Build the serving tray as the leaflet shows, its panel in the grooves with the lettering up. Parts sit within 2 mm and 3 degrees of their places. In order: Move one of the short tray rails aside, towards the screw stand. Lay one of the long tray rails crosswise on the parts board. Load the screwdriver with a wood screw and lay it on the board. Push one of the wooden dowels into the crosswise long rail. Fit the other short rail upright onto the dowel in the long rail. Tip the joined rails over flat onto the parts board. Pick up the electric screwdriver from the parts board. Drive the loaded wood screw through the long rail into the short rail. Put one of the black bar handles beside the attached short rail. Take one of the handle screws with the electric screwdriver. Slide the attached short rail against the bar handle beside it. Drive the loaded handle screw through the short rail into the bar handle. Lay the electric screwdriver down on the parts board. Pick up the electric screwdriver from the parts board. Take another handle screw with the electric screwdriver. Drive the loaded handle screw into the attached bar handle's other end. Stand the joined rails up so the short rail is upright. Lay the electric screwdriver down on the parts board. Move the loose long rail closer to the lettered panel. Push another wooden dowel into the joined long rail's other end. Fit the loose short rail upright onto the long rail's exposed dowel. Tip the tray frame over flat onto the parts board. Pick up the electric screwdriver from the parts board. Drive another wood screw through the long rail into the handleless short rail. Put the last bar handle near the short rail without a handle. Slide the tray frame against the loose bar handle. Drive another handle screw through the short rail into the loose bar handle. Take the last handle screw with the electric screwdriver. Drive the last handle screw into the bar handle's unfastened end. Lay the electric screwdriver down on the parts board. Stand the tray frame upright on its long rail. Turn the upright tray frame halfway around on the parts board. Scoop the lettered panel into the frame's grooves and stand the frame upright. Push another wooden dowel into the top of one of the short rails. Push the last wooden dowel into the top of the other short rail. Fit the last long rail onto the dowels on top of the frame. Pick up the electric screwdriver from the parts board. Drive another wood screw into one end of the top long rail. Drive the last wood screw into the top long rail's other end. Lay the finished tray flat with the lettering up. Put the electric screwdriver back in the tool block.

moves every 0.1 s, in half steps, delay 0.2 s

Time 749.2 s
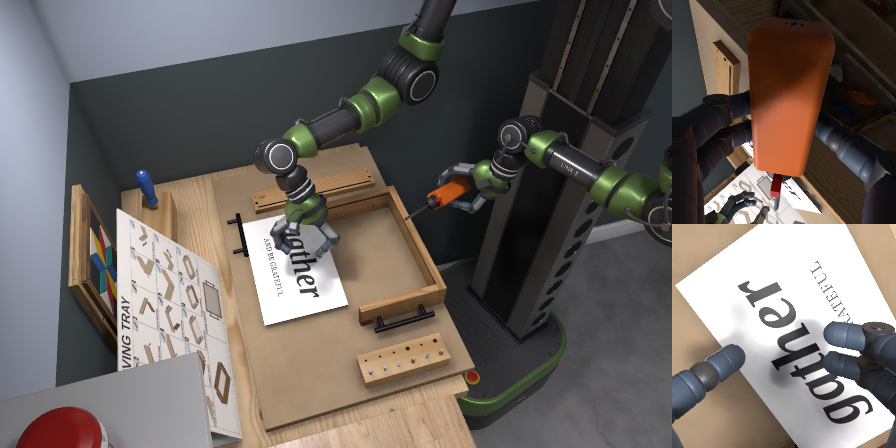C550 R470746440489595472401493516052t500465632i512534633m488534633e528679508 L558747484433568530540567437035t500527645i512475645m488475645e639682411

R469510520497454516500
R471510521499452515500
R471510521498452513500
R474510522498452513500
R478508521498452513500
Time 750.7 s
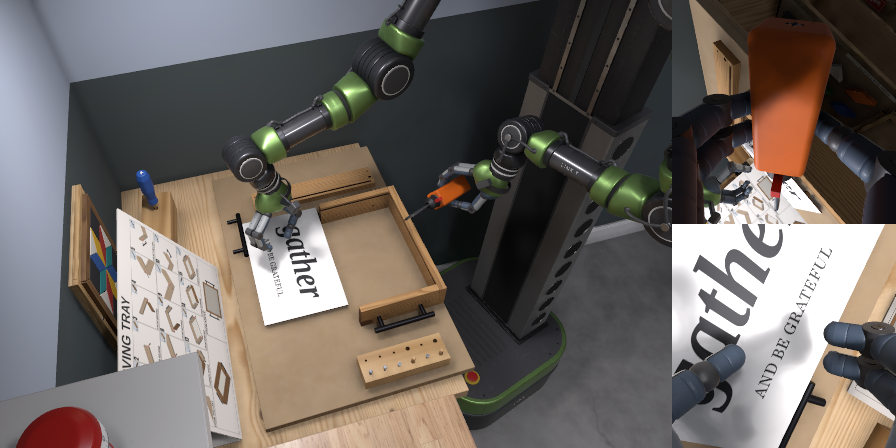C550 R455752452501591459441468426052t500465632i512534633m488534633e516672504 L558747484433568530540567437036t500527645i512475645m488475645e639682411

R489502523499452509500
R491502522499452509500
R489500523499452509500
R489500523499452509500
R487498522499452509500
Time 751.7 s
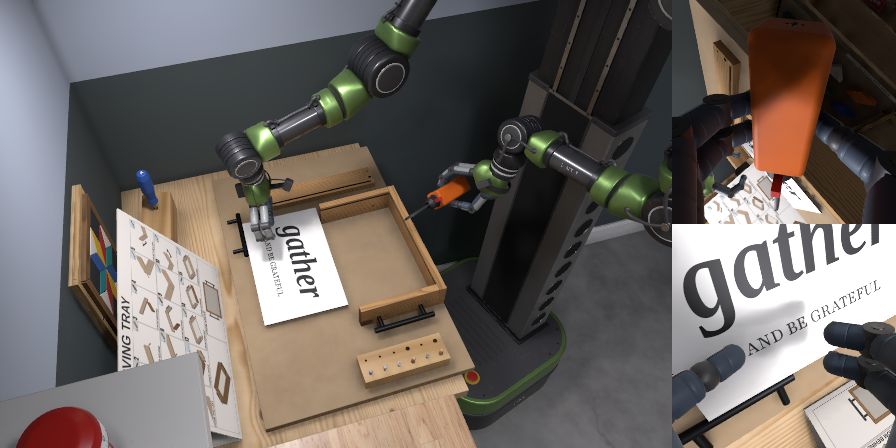C550 R450753461519591464506463407052t500465632i512534633m488534633e514672505 L558747484433568530540567437036t500527645i512475645m488475645e639682411

R483498519499452509500
R483498519499452509500
R481496519501452510500
R481496519501452508500
R481496519499450509500
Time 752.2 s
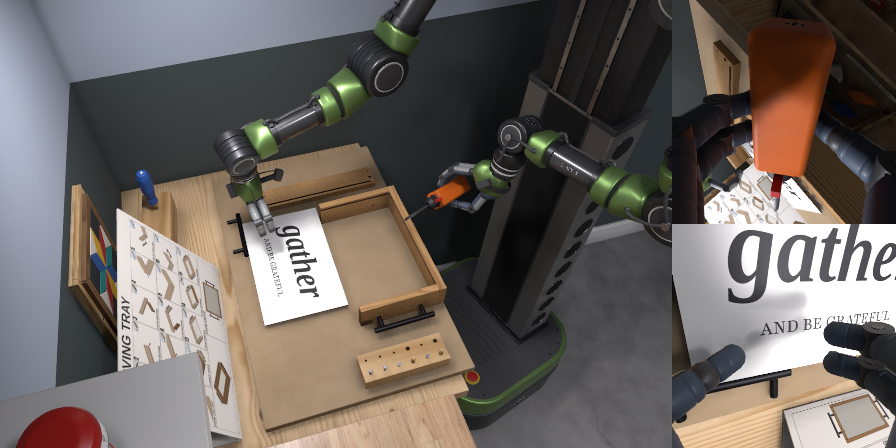C550 R446753466525593472543463417052t500465632i512534633m488534633e513671505 L558747484433568530540567437036t500527645i512475645m488475645e639682411

R479496518499450509500
R479496518499450509500
R479496518499452509500
R479496518499452509500
R478496516499452509500
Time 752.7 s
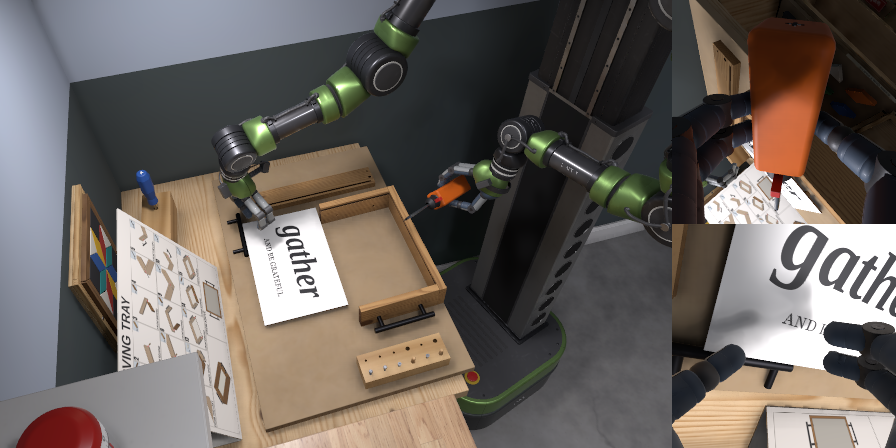C550 R442753469528594480568466436052t500465632i512534633m488534633e513672506 L558747484433568530540567437036t500527645i512475645m488475645e639682411

R476496517498452507500
R476496517500452506500
R478496516500454506500
R480496516500456506500
R485496512498464507500
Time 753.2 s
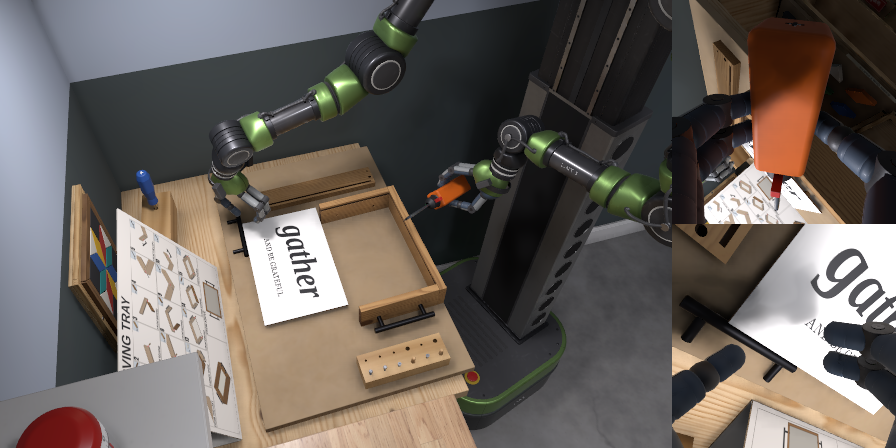C550 R437752473529595490588469463052t500465632i512534633m488534633e512671508 L558747484433568530540567437036t500527645i512475645m488475645e639682411

R489496510499472504500
R494498506499484503500
hold
hold
hold
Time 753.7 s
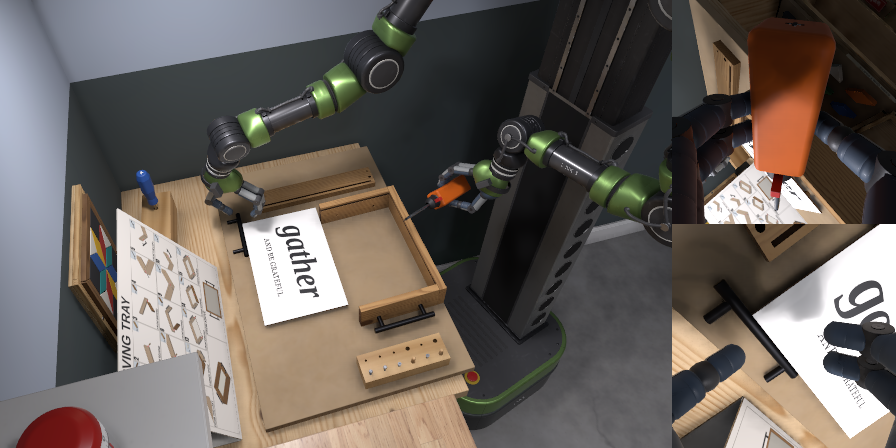C550 R434752475527596495595472483052t500465632i512534633m488534633e511671508 L558747484433568530540567437036t500527645i512475645m488475645e639682411

hold
hold
R504498501
R506498500
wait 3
R502516499
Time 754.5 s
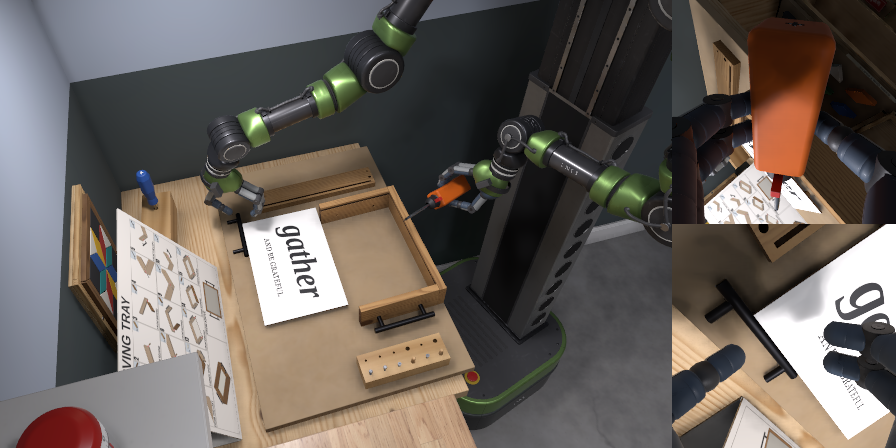C550 R434752475527596495595472484052t500465632i512534633m488534633e512672509 L558747484433568530540567437036t500527645i512475645m488475645e639682411

R504532499
R504548499
R506552498501500502500
R504548501
R503540501
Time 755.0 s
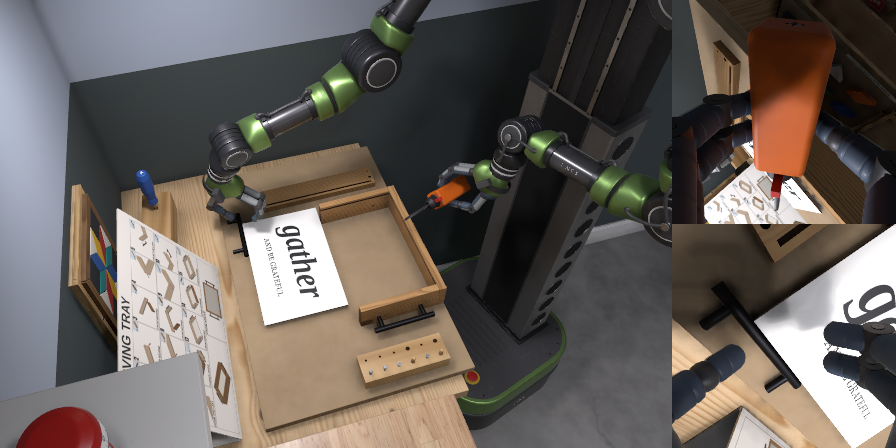C550 R434759475528596495595472483052t500465632i512534633m488534633e510670507 L558747484433568530540567437036t500527645i512475645m488475645e639682411

R501528510
R496516518
R496508529
R494502532
R496500536
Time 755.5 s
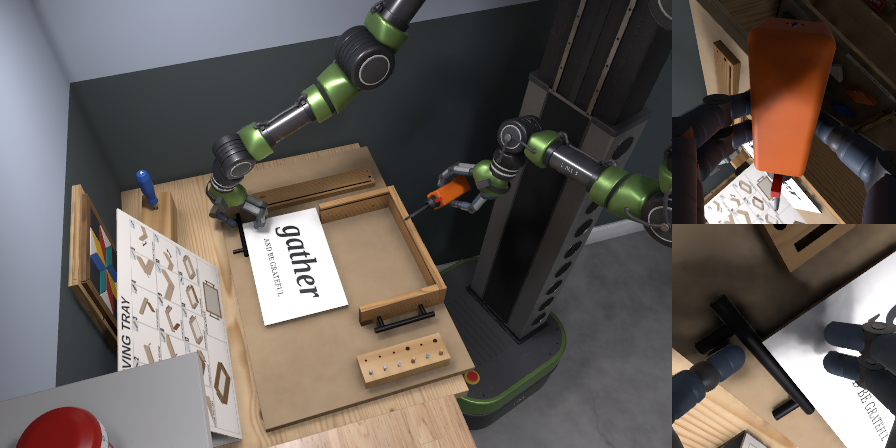C550 R433765477527596496595473483052t500465632i512534633m488534633e506667507 L558747484433568530540567437036t500527645i512475645m488475645e639682411

R494500536
R494498536
R495498534
R496498536
R498498535
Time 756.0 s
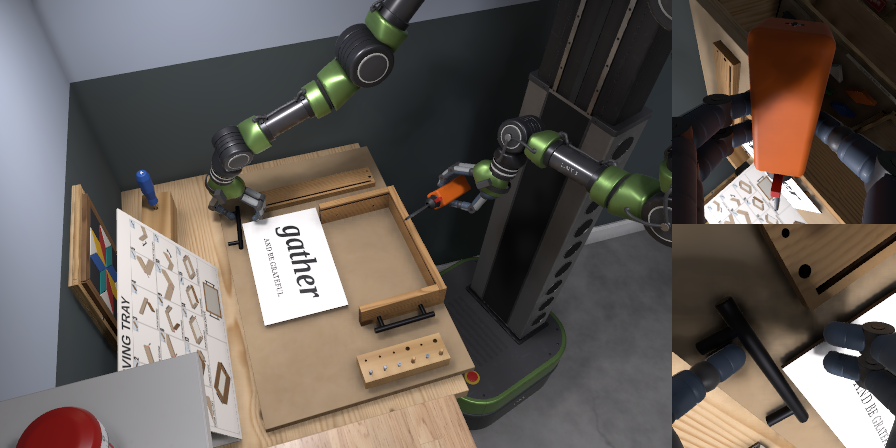C550 R432765484527596496595473484052t500465632i512534633m488534633e507669510 L558747484433568530540567437036t500527645i512475645m488475645e639682411

R498498537
R499496534
R503484520
R503468503
R504456494
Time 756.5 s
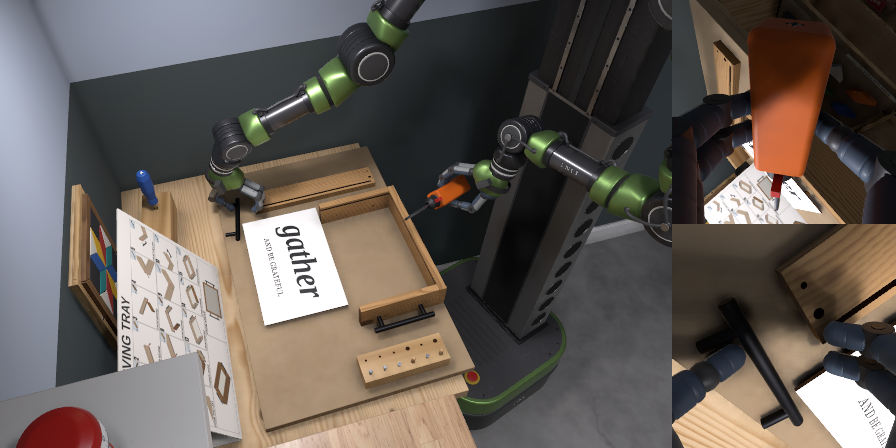C550 R431764491527596496595473484052t500465632i512534633m488534633e508670514 L558747484433568530540567437036t500527645i512475645m488475645e639682411

R506452492
R504464494
hold
R504492499
hold
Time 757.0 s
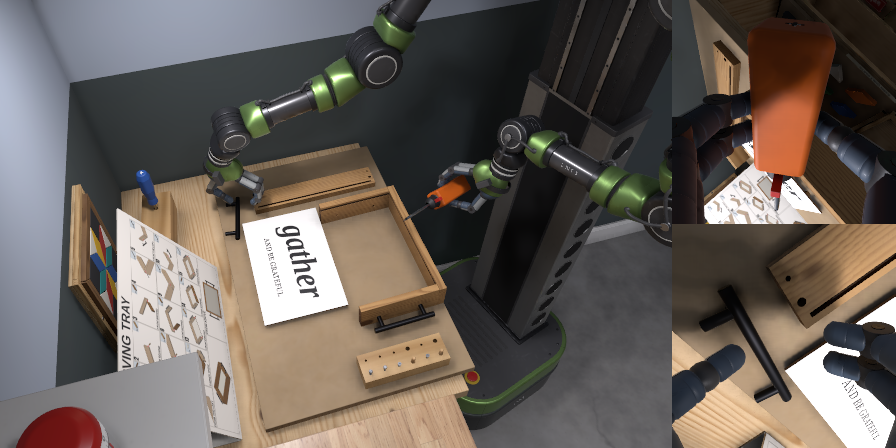C550 R432757489527596496595473483052t500465632i512534633m488534633e512673514 L558747484433568530540567437036t500527645i512475645m488475645e639682411

Lt500464485i500530487
hold
R501490497499496503500t500508497i500491497m500492497
R497476492499490504500t500512497i500488497m500488497
R493468486499484509500i500489498m500489498
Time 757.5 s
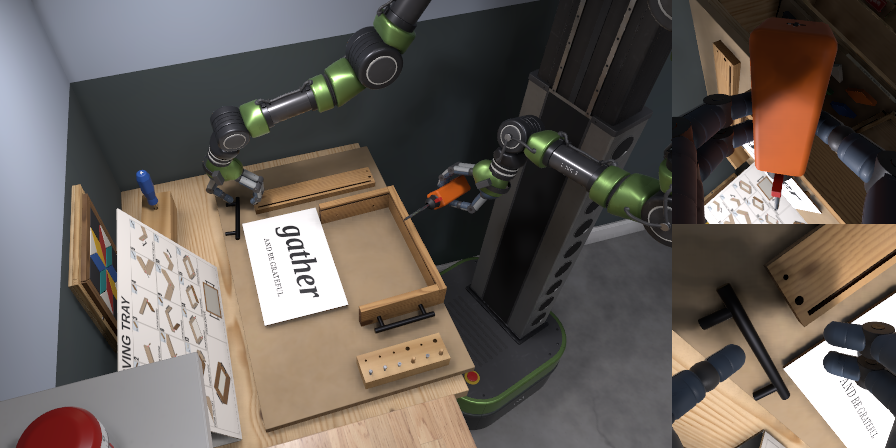C550 R432757489527596496595473484050t500466632i512533633m488533633e512673514 L557747484433568530540567437036t500528645i512475645m488475645e639682411

R487468481500476513500m500494499
R487484481501470515500t500505500i500495500m500495500
R487506481502468516500t500507497i500496498m500495498
R488520483501472515500t500502500i500498500m500497500
R490524484500478511500t500506497i500495498m500495498
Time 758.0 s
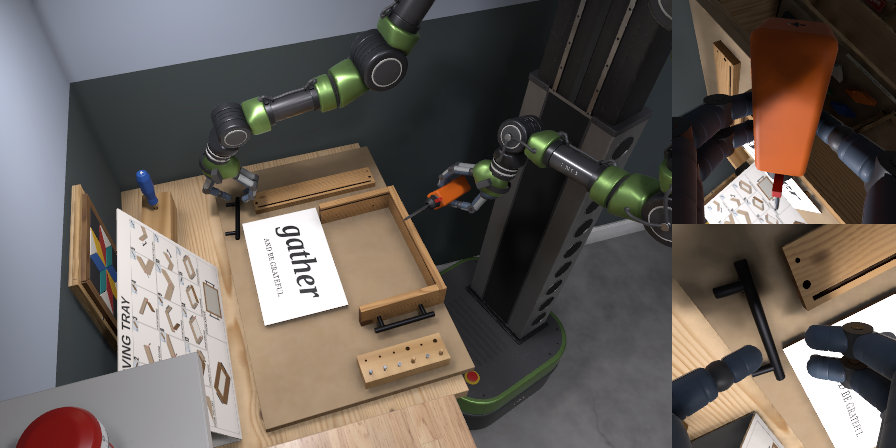C550 R429753486519598500598481500024t500479629i512520630m488521630e515675514 L558747484433568530540567437036t500528645i512476645m488475645e639682411

R494516489499484509500t500499501i500500501m500500501
R498508494
Rt500497502
hold
hold
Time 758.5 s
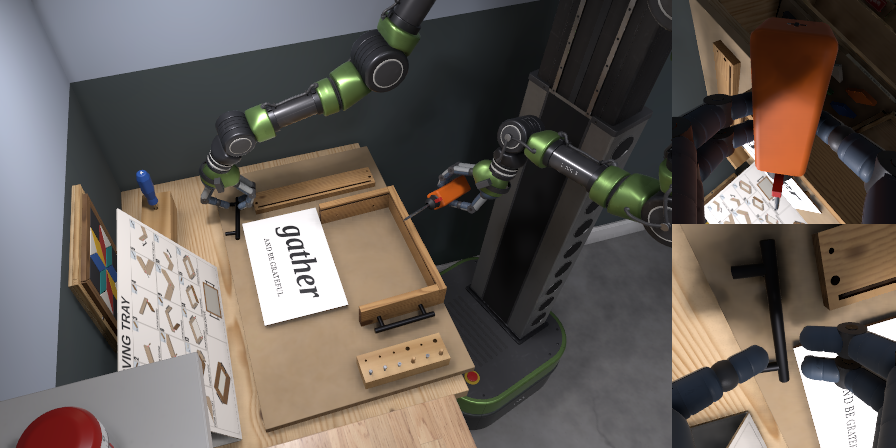C550 R427756484513599501598486511022t500480629i512519630m488519631e515675513 L557747484433568530540567437036t500528645i512476645m488475645e639682411

R502516499
R502532499
R503546501
R503550501
R501544502500500500500
R503536501
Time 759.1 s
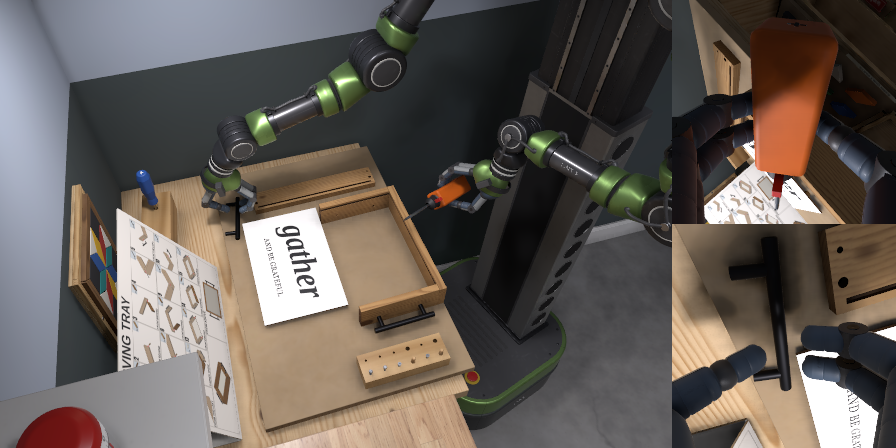C550 R427762484513599501598486511023t500480630i512519630m488519631e512673512 L558747484433568530540567437036t500528645i512476645m488475645e639682411

R503522501
R503510501500500500500
hold
hold
hold
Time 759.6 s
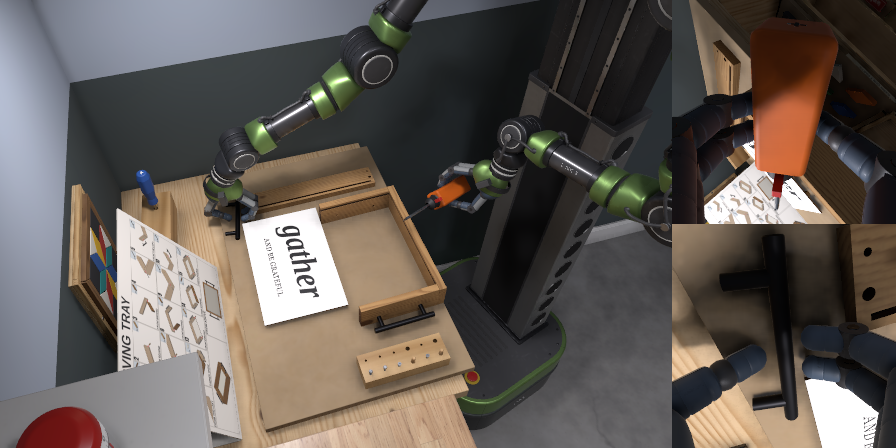C550 R427768484514599501598486511022t500480629i512519630m488519631e509670511 L558747484433568530540567437036t500528645i512476645m488475645e639682411

Rt500503500i500497500m500497500
Rt500505497i500496498m500496498
Rt500513492i500490495m500490495
R502500499t500519487i500485492m500485492
R502502499t500514492i500489495m500489495
R502504499t500492507i500505504m500505504
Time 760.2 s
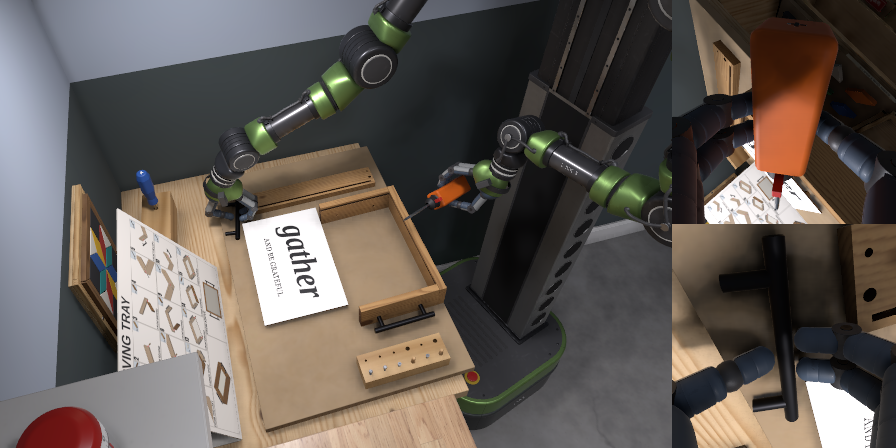C550 R427768484514599501598486511003t500491623i512511627m488511627e509670511 L558747484433568530540567437036t500528645i512476645m488475645e639682411

R504506501t500490508i500506504m500506504
Rt500488509i500507505m500507505
Rt500491505i500503502m500503502
R504504501t500491505m500500499
R503506501t500490505i500499499m500499499
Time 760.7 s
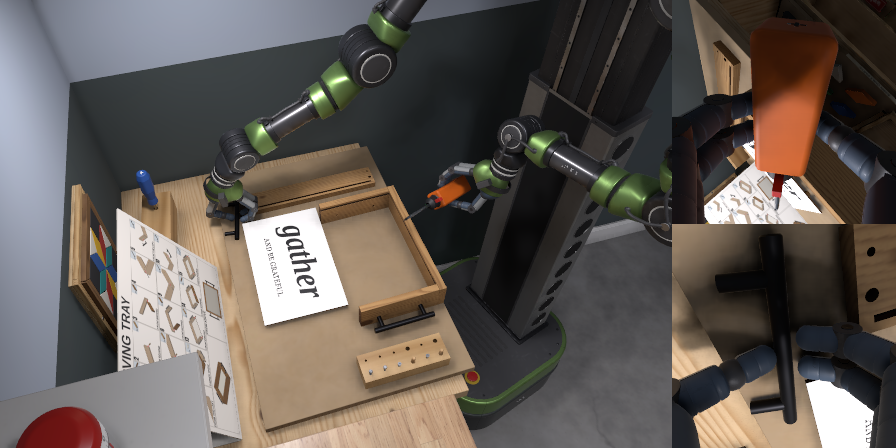C550 R427768484514599501598486511014t500486628i512517632m488517632e508670511 L558747484433568530540567437036t500528645i512476645m488475645e639682411

Rt500490505m500499499
Rt500490505
Rt500489505
hold
Rt500488506
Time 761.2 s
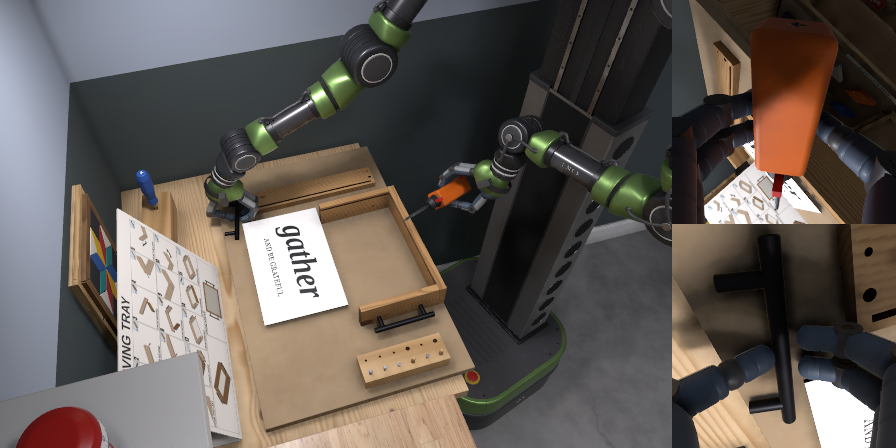C550 R427768484513599501598487511014t500485628i512517631m488516631e508670511 L558747484433568530540567437036t500528645i512476645m488475645e639682411

hold
R503508501t500487506
R503510501
R503512501t500486506
hold
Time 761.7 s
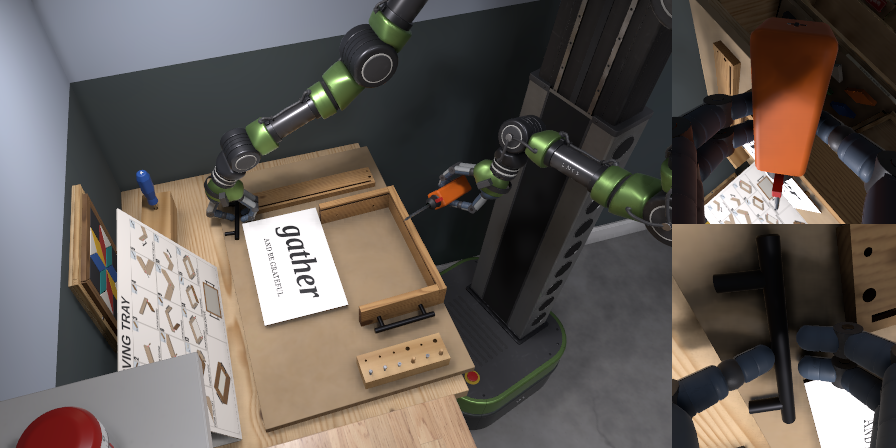C550 R427768484513599501599487511015t500485628i512517631m488516631e508670511 L558747484433568530540567437036t500528645i512476645m488475645e639682411

Rt500495503i500495500m500495500
Rt500498502
Rt500498502i500495500m500495500
Ri500495500m500495500
R506510500t500500501i500497498m500497498
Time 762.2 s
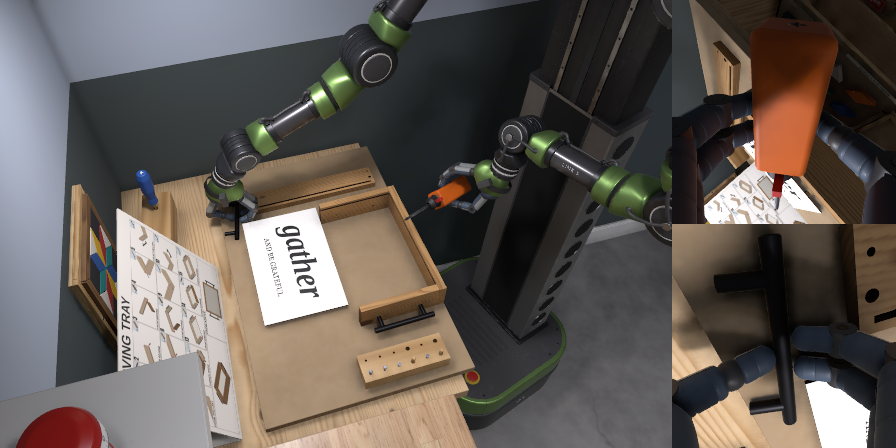C550 R427769484513599501599487511009t500487627i512513631m488513631e508669511 L558747484433568530540567437036t500528645i512476645m488475645e639682411

R507512502t500508496i500491494m500491494
Rt500515490i500485490m500485490
R507512502t500517488i500484490m500484490
R509512501t500515490
R509512501t500514492
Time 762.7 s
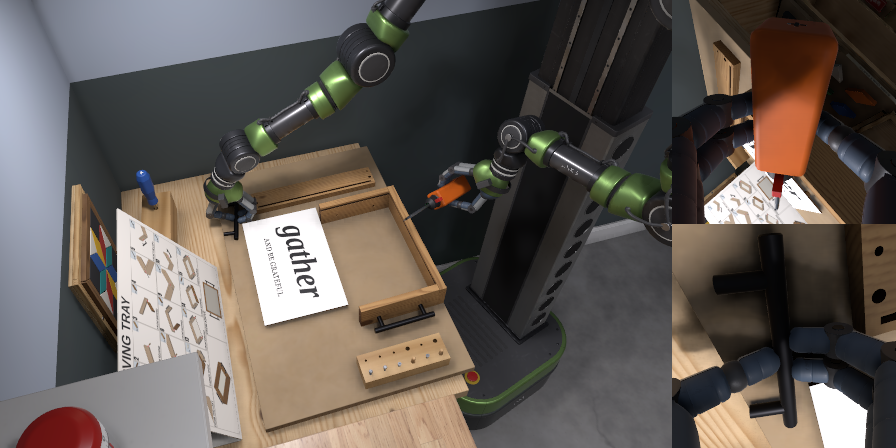C550 R427770484513599501599487511004t500490624i512511629m488511629e507669510 L558747484433568530540567437036t500528645i512476645m488475645e639682411

hold
R509514501
hold
hold
hold
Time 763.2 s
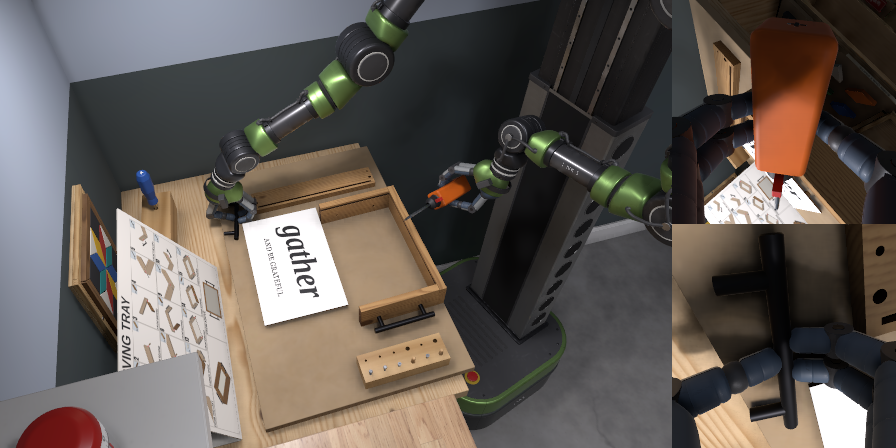C550 R427770484513599501599487511004t500490624i512511629m488511629e506668510 L558747484433568530540567437036t500528645i512476645m488475645e639682411

hold
hold
hold
hold
hold
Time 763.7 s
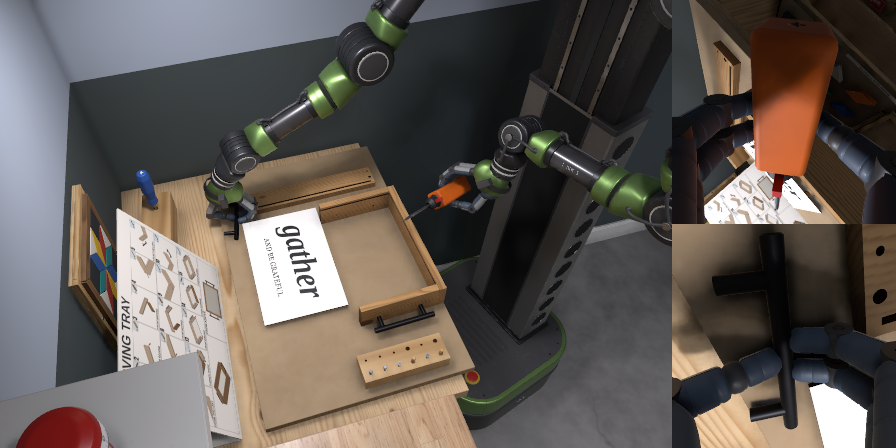C550 R427770484513599501599487511004t500490624i512511629m488511629e506668510 L558747484433568530540567437036t500528645i512476645m488475645e639682411

hold
hold
R504500501 Lt500463483i500528488
R507498502
R507492502
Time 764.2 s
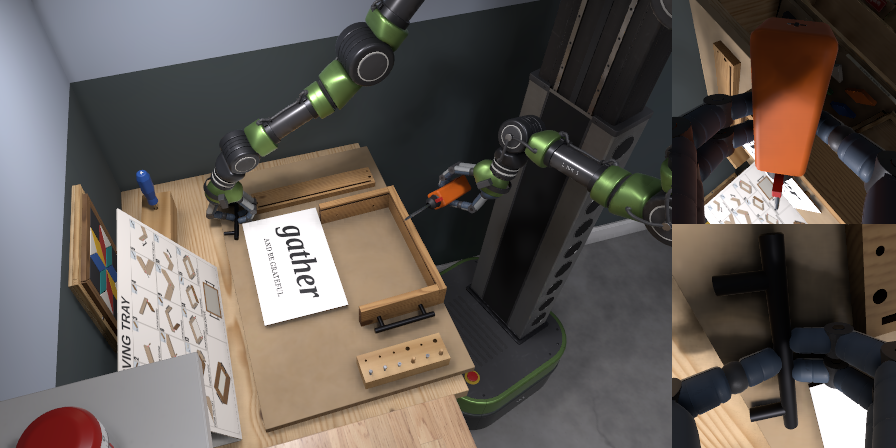C550 R427770484513599501598487511004t500490624i512511629m488511629e507668510 L558747484433568530540567437036t500528645i512476645m488475645e639682411

R507484502t500515490
R507470502
R504458501
R504454501
R503456501
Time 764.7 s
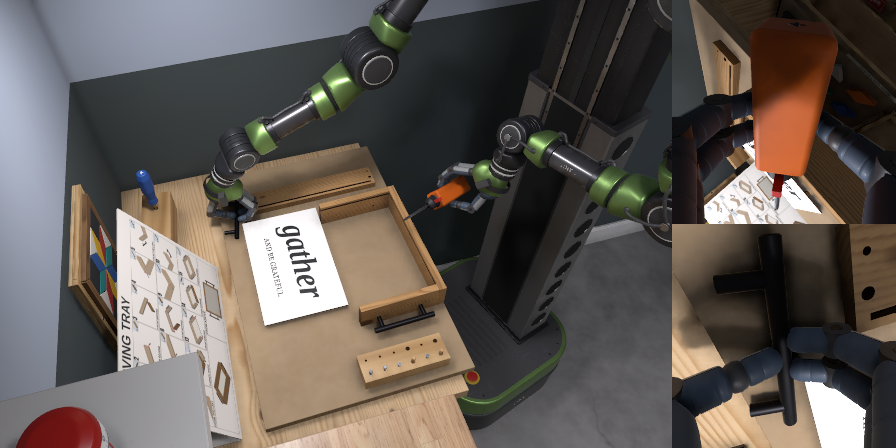C550 R427766484514599501598486511003t500490624i512510629m488510629e511672512 L557747484433568530540567437036t500528645i512475645m488475645e639682411

R503470501
hold
hold
R502496499
hold
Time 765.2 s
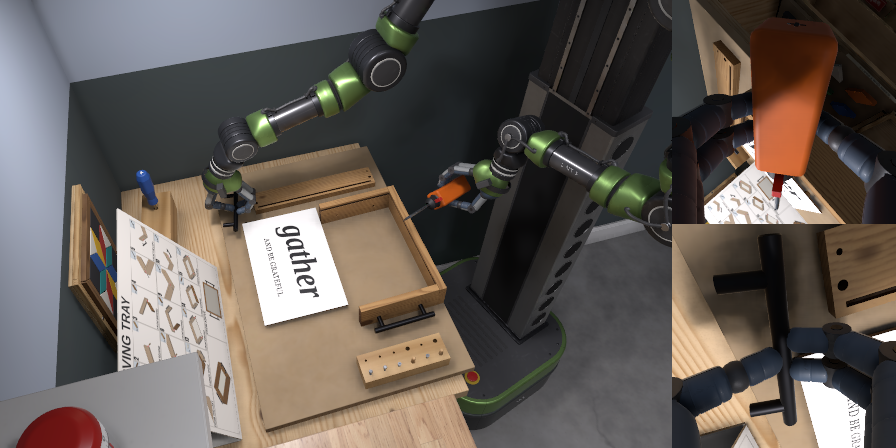C550 R428761484514599501598486511003t500490624i512510629m488510629e514674513 L558747484433568530540567437036t500528645i512475645m488475645e639682411

hold
R506494504501508502500
R509492507499516503500
R515488512498528505500
R520484514496538508500
R522482515496544508500
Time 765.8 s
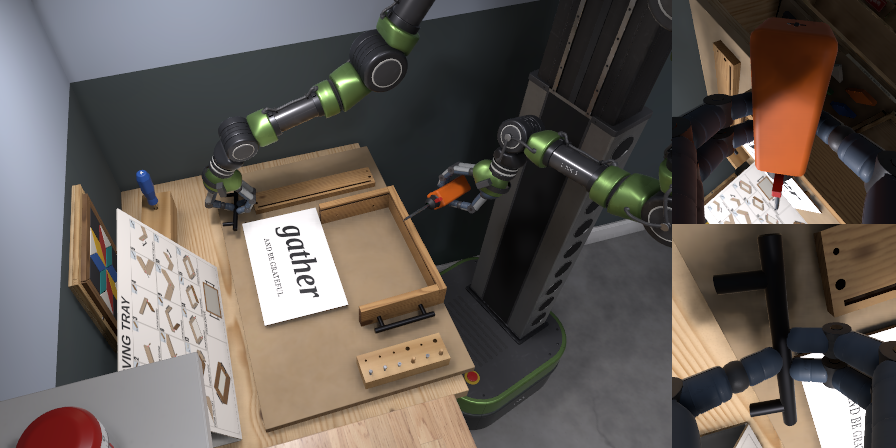C550 R428760484513599501599487506003t500490624i512510629m488510629e516675514 L557747484433568530540567437036t500528645i512475645m488475645e639682411

R523480517496546508500
R523480517496548508500
R523480517496548508500
R523484517496548508500
R522484515496548508500
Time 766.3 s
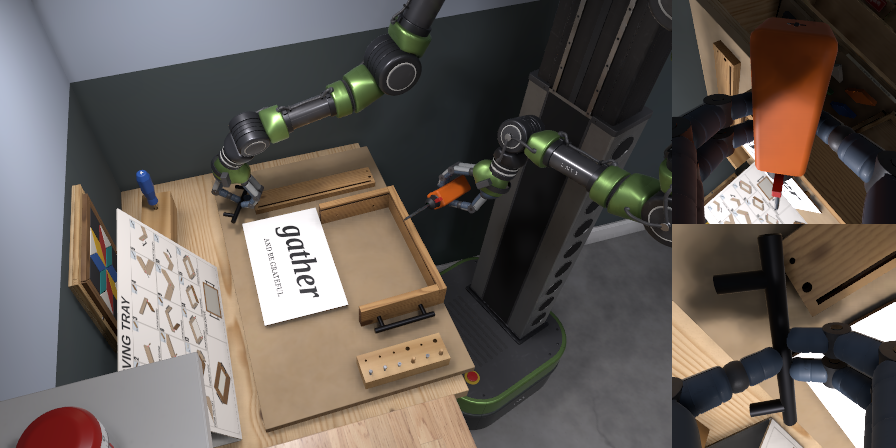C550 R432757487507600494597492475003t500490624i512510629m488510629e525680516 L558747484433568530540567437036t500528645i512475645m488475645e639682411

R522484515494548508500
R524484515494548508500
R524484515494548506500
R524486515494548506500
R522486515494548506500
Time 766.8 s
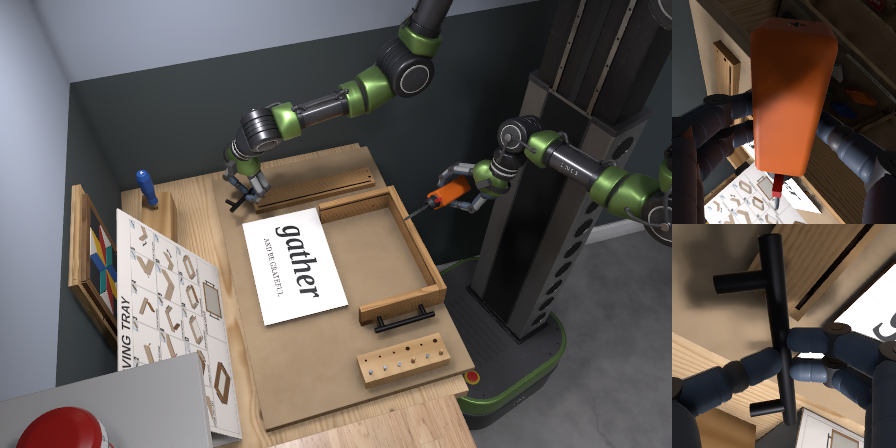C550 R436754491498599490583496444003t500490624i512510629m488510629e532682518 L558747484433568530540567437036t500528645i512475645m488475645e639682411

R522488515492548507500
R524488515492548507500
R524490515491548505500
R524490515491548505500
R524490513491548505500
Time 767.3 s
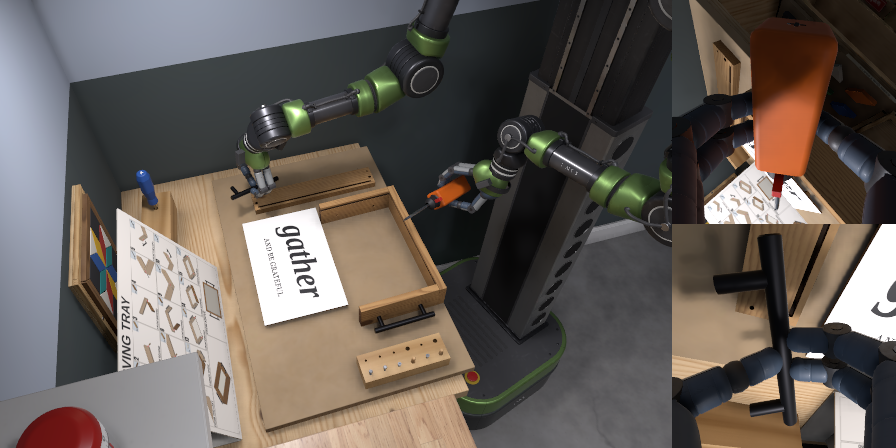C550 R440751493489598486559495419003t500490624i512510629m488510629e537684520 L558747484433568530540567437036t500528645i512475645m488475645e639682411

R523490511491548505500
R523494511491548505500
R523494511489546506500
R523496511489546506500
R523496511489546506500
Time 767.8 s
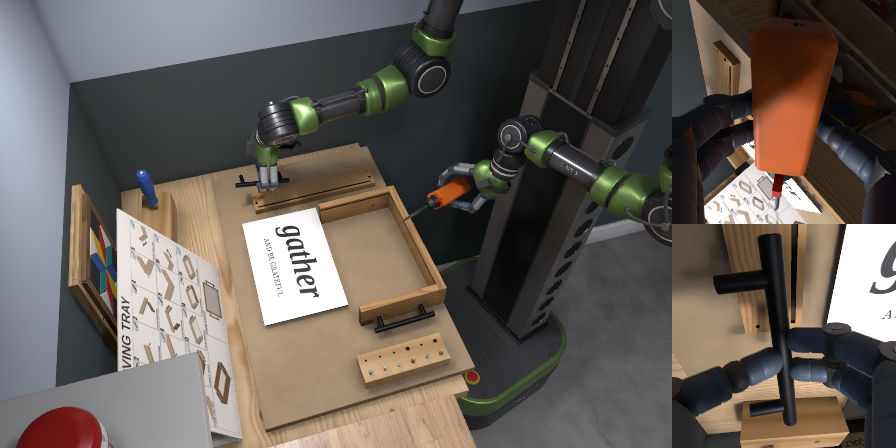C550 R445750496480597485529491405003t500490624i512510629m488510629e540685521 L558747484433568530540567437036t500528645i512475645m488475645e639682411

R525496510489548506500
R525496510489548504500
R525498510489548504500
R525500510489548504500
R525500510489548504500
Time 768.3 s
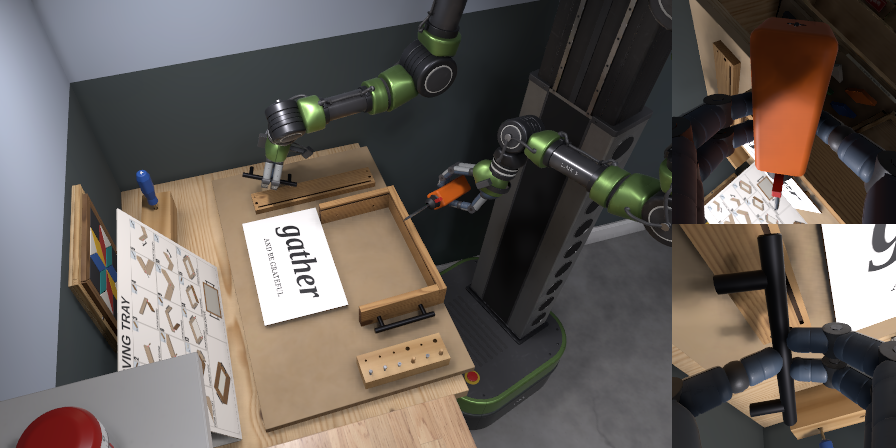C550 R449749498471595486496484401003t500490624i512510629m488510629e544686523 L558747484433568530540567437036t500528645i512475645m488475645e639682411

R524500508487546505500
R524500508486546503500
R524502508486546503500
R524502508488544502500
R517500507492532501500
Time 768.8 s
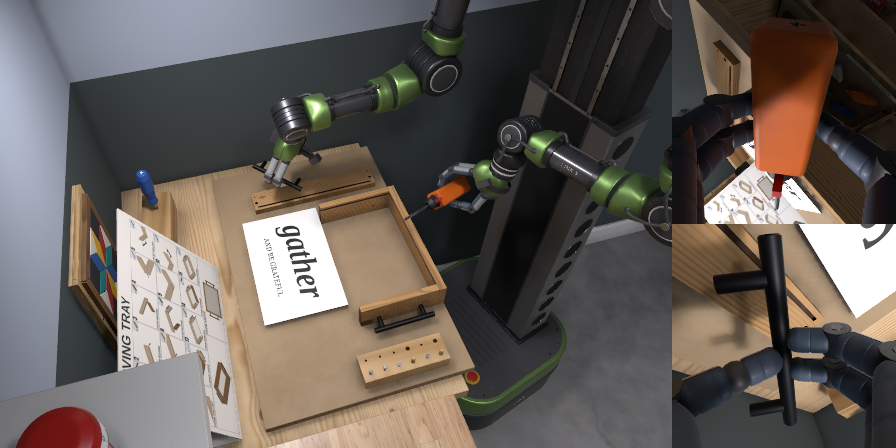C550 R453750500464592488464475410003t500490624i512510629m488510629e547686524 L558747484433568530540567437036t500528645i512475645m488475645e639682411

hold
R504498501498506501500
hold
hold
hold
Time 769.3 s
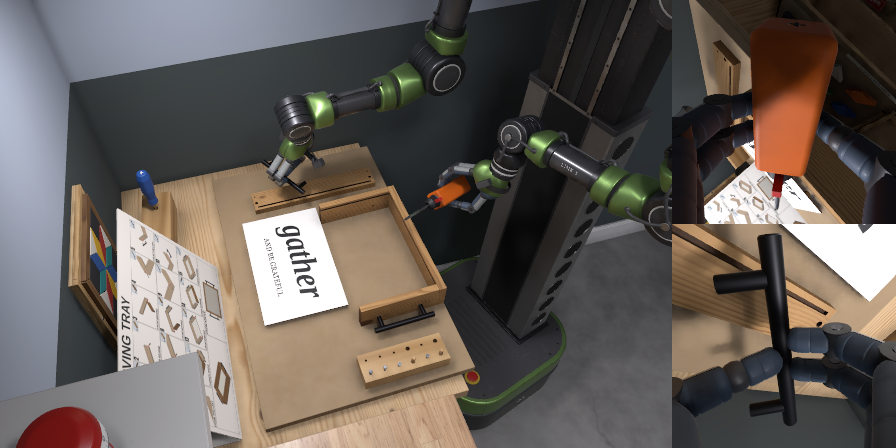C550 R456750501461592491449470419003t500490624i512510629m488510629e548687525 L558747484433568530540567437036t500528645i512475645m488475645e639682411

R510500503496516501500
R517502505492530501500
R524504506488542502500
R526504508485546501500
R528502507485548501500
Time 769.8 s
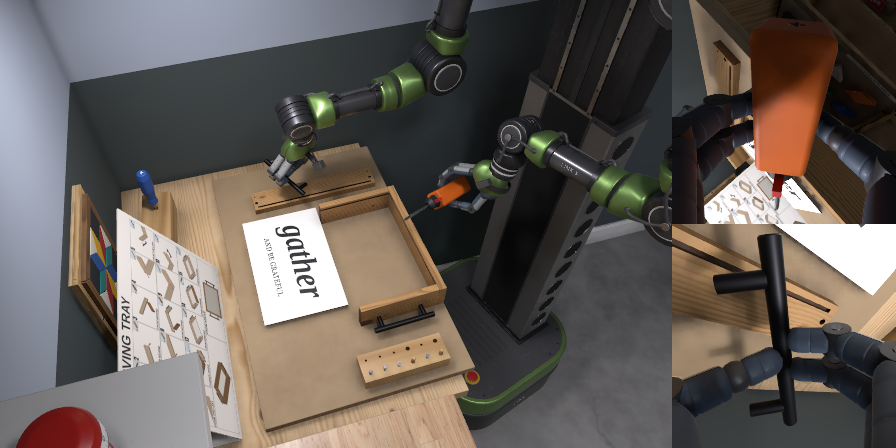C550 R457751501459591493440467427003t500490624i512510629m488510629e549687525 L558747484433568530540567437036t500528645i512475645m488475645e639682411

R526502508485548501500
R528502507485546501500
R528504507485546501500
R528504507485546499500
R528504507487548498500
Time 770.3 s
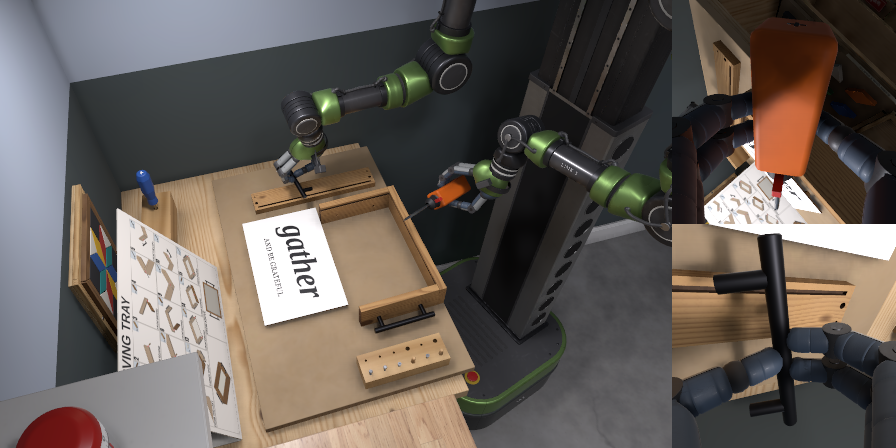C550 R463752503457590498420460455003t500490624i512510629m488510629e553687527 L558747484433568530540567437036t500528645i512475645m488475645e639682411

R529502509487548498500
R531502508487546498500
R531502508484546497500
R530502506486546496500
R531502508486548496500
